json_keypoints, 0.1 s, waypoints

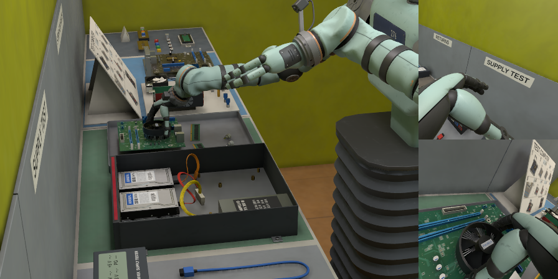R 595 -444 75, 27 15 -95, 47 -88 -1, 76, tips 11 -7 103, 17 82 105, 4 82 106. L 483 294 488, 76 -47 -46, -54 -84 -4, 81, tips 13 10 103, 18 -89 104, 3 -89 105. Base. Camera 705 1477 898, -13 -90 -41, -99 15 -2
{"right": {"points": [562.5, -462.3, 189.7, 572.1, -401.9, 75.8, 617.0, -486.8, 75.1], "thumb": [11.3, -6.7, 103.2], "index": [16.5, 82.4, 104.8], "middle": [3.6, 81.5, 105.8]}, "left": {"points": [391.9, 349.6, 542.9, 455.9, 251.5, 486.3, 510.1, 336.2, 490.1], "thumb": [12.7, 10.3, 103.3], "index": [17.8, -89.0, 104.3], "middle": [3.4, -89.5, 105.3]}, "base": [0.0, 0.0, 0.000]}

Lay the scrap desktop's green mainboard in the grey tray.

{"right": {"points": [561.0, -462.0, 165.7, 574.3, -407.8, 51.7, 613.4, -480.1, 51.6], "thumb": [14.1, 50.1, 94.8], "index": [15.6, 45.2, 102.5], "middle": [4.2, 51.5, 100.1]}, "left": {"points": [392.0, 350.2, 542.9, 455.9, 252.0, 486.3, 510.1, 336.6, 490.0]}, "base": [0.0, -0.2, 0.000]}
